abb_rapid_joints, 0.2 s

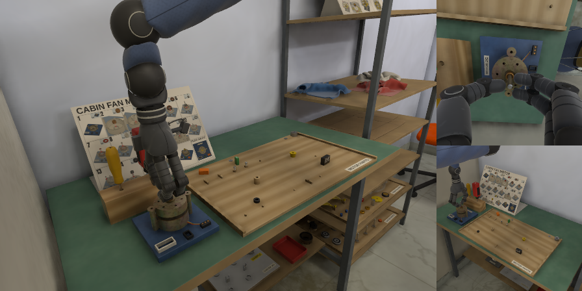R joints 91 10 -112 93 -68 -1 -9, 717 87 109, -1 0 -100, -100 -4 1, 12, tips 0 -18 159, 15 17 160, -15 16 160. Torso joints 893. Base. Camera 193 267 445, 78 -50 -39, -56 -82 -7
MoveAbsJ [90.6,9.9,-112.0,93.2,-68.3,-0.6,-9.0], vmax, fine, tool0;
g_MoveTo 11.9;
Set_thumb [0.0,-17.7,158.6];
Set_index [15.2,17.0,160.0];
Set_middle [-15.2,16.4,160.1];
Set_torso [893.0];
Set_base [0.0,0.0,0.0];

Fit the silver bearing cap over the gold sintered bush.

MoveAbsJ [92.7,10.7,-110.3,94.9,-70.3,1.1,-7.6], vmax, fine, tool0;
g_MoveTo 17.6;
Set_thumb [0.0,-22.7,158.5];
Set_index [15.2,21.1,160.0];
Set_middle [-15.2,20.4,160.1];
